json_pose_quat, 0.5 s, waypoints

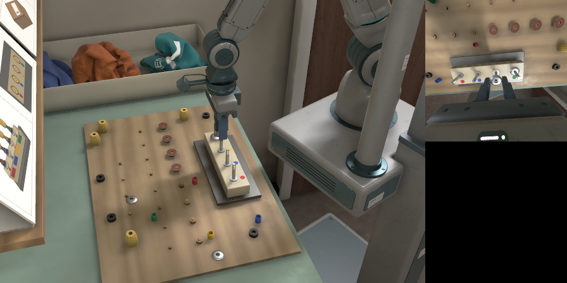R 224 326 116, -1 -1 -100, 93 -36 -1, 26. Base. Camera -543 916 867, 63 -46 -63, -59 -81 0
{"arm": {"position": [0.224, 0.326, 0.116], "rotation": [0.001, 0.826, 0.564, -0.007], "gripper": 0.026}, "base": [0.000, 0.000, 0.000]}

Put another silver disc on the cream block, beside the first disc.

{"arm": {"position": [0.223, 0.325, 0.111], "gripper": 0.020}}
